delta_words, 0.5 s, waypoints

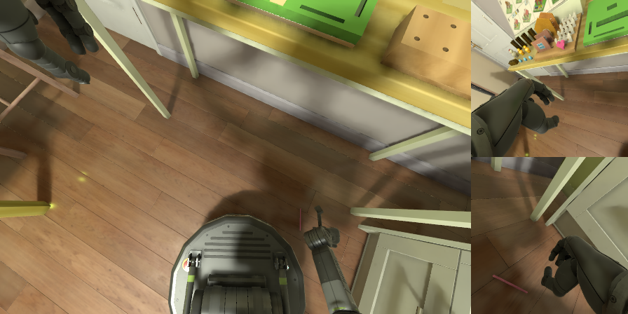R 388 849 -119, 0 100 0, 99 0 -11, 5, tips 18 32 107, 18 61 108, 6 44 74, -10 40 66, -22 39 60. L -190 161 169, 0 100 0, 19 0 -98, 32, tips 15 -23 124, 24 -70 125, 7 -70 125, -10 -40 66, -21 -39 59. Base. Camera 985, -1 96 26, 100 1 0

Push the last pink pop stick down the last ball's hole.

R left 45 down 86 near 17 tipaway 1 tipleft 8 open 1t500500500i500500500m500500500r500500500l500500500 L right 0 tipaway 0 open 1t500500500i500500500m500500500r500499499l500500500 B500500500
